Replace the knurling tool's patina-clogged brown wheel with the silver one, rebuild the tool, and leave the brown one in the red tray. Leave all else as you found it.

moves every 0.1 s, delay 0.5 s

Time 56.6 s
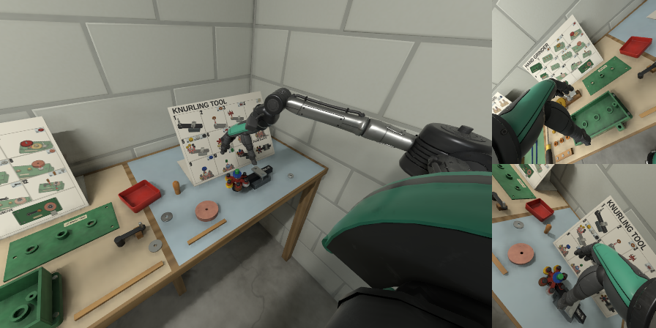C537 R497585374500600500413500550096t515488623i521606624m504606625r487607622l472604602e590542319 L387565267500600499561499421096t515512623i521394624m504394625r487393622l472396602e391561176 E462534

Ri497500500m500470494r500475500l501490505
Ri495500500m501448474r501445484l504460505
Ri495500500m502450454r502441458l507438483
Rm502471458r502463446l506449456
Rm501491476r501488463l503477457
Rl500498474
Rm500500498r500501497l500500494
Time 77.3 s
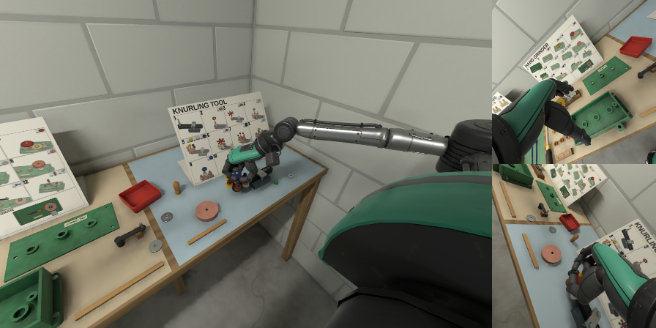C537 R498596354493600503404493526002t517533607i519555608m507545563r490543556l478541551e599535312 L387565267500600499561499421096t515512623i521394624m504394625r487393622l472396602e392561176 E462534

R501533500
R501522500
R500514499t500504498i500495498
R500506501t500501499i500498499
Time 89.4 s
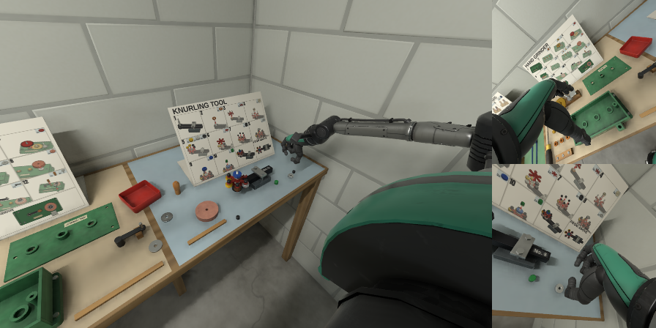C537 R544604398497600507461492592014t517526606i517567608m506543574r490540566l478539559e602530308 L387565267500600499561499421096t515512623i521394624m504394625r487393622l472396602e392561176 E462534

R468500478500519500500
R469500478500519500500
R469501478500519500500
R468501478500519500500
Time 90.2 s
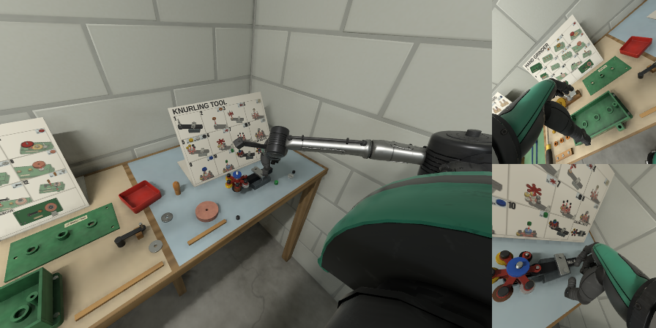C537 R520604381501600508510492599014t517526606i517567608m506543574r490540566l478539559e594544316 L387565267500600499561499421096t515512623i521394624m504394625r487393622l472396602e392561176 E462534

R496500497500502500500
hold
hold
hold
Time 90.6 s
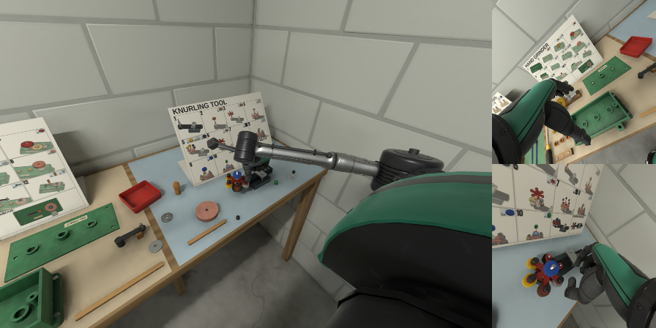C537 R507604372503600508536492593014t517526606i517567608m506543574r490540566l478539559e578559323 L387565267500600499561499421096t515512623i521394624m504394625r488393622l472396602e392561176 E462534

R500506499499502500500
R500512499500504500500t500503500i500497500
R500514499500503500500t500501500i500498500
R500512500500500500500t501504499i501496498m500500499r500500498l501500499
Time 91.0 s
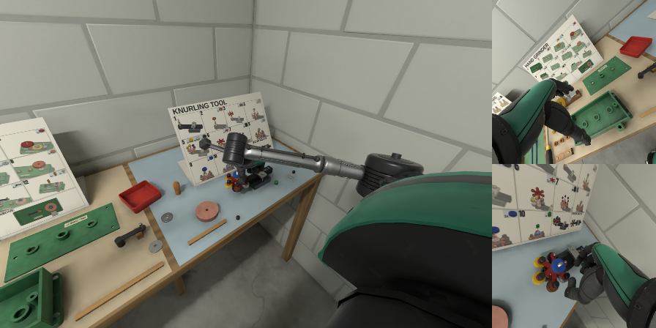C537 R505604371503600508540491591014t517526606i517567608m506543574r490540566l478539559e577560323 L387565267500600499561499421096t515512623i521394624m504394625r487393622l472396602e392561176 E462534

R502507503500496500500t500503500i500497500m500500501r500500501l501500500
R503503505500492500500t500501499i500498499m501500500r500500501
R503500507500487500500t500500501i500499501m500500501r500500501l500500501
R502499507500483500500t500499500i500499500
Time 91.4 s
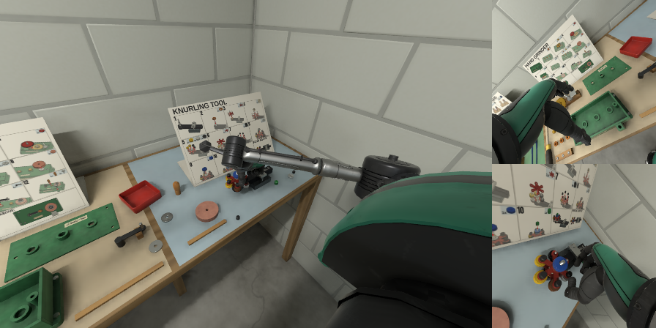C537 R505608371503600507543492590011t517528606i517565608m506543574r490540566l478539559e576562323 L387565267500600499561499421096t515512623i521394624m504394625r487393622l472396602e392561176 E462534

R501499507500481500500t501502499i501497499m500500498r500500498l500500499
R501499506500480501500t501503498m500500497r500500497l500500497
R500500506500480501500t500504499i500496499m500500497r500500497l501500497
R500500507500481500500t500501500i499502501m500500502r500500502l500500501
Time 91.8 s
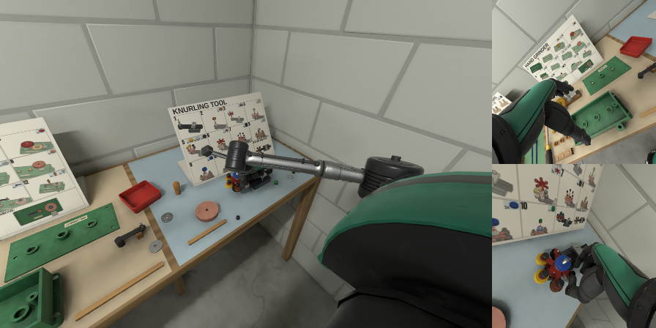C537 R506610372503600507533492594009t517529606i518563607m507543574r490540566l479539559e579560322 L387565267500600499561499421096t515512623i521394624m504394625r487393622l472396602e392561176 E462534

R499499507500481500500m500500502r500500502l500500502
R499499507500481501500t500500501m500500502r500500502
R499500506500480501500t500500501m500500501l500500501
R498500506500480501500t500500501
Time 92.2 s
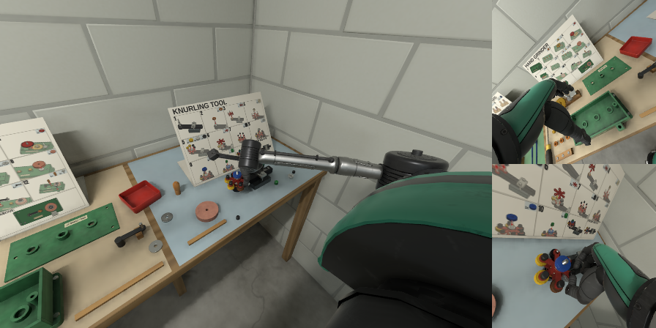C537 R506610375501600508506492599005t518531605i519560607m506543571r490540563l479539557e586555320 L387565267500600499561499421096t515512623i521394624m504394625r487393622l472396602e392561176 E462534

R498500506500481500500t500500501
R497500506500481500500
R496500506500480501500t500500501
R496500506500480501500
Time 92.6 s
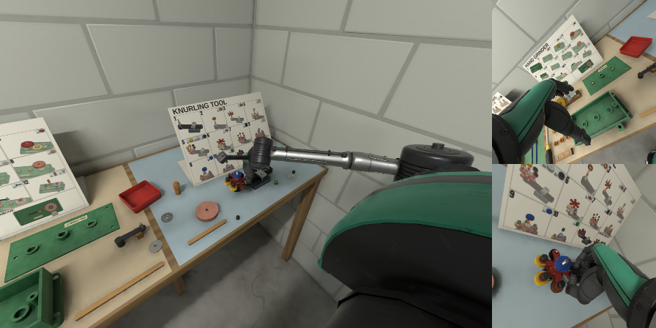C537 R505610377499600508479492597006t518532606i518563608m506543574r490540566l479539559e590550318 L387565267500600499561499421096t515512623i521394624m504394625r487393622l472396602e392561176 E462534

R496500505500481500500
R496500505500481500500
R495500504500480501500t500501500
R495500504500480501500t500501499
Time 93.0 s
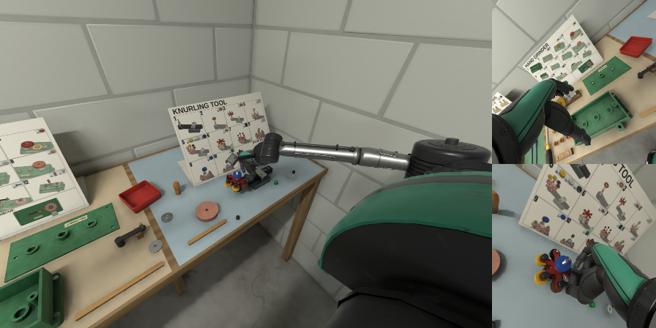C537 R504610380497600507452492588007t517531607i518563608m506543574r490540566l478539560e592547317 L387565267500600499561499421096t515512623i521394624m504394625r487393622l472396602e392561176 E462534

R495500504500481500500
R495500504500481500500
R494500503500480500500
R494500502500480500500e490506507
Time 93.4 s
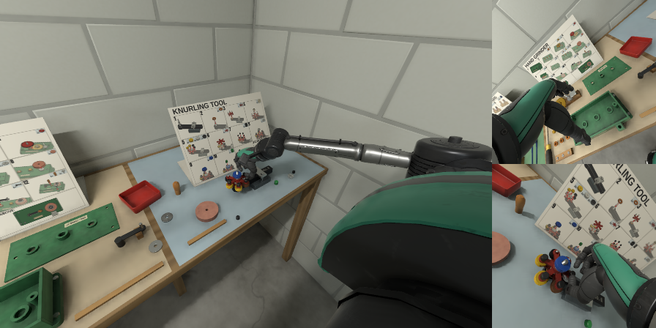C537 R502610382495600506433492574007t517531607i518563608m506543574r490540566l478539560e592547317 L387565267500600499561499421096t515512623i521394624m504394625r488393622l472396602e392561176 E462534

R493500501500480500500
R494500501500480500500
R493499501500480500500
R494499501500480500500
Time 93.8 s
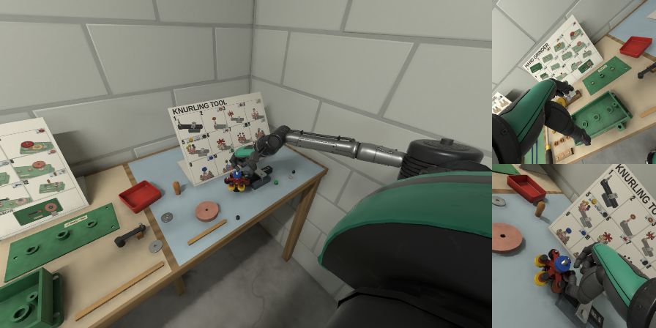C537 R500610383493600504416492553007t517531607i518563608m506543574r490540566l478539560e590548318 L387565267500600499561499421096t515512623i521394624m504394625r487393622l472396602e392561176 E462534

R494500500500481500500
R493500500500481501500
R493500499499480500500
R494500499499481500500
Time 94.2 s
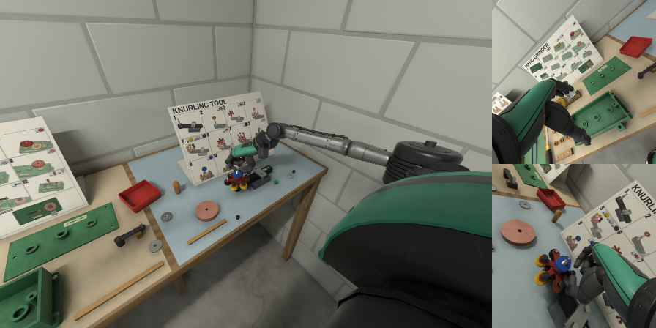C537 R497609383493600502403492524007t517531607i518563608m506543574r490540566l478539560e584552321 L387565267500600499561500421096t515512623i521394624m504394625r487393622l472396602e391561176 E462534

R495500499500485500500
R496500499500489500500
R498500499500494500500t501501499
hold
